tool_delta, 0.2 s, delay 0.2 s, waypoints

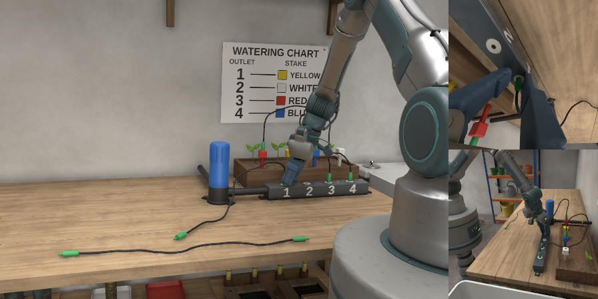R 203 344 1145, -31 94 12, -49 -6 -87, 24. Base. Camera 405, 1 22 98, 100 -3 0

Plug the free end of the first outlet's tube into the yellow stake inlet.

R505516462500501499500 B500500500
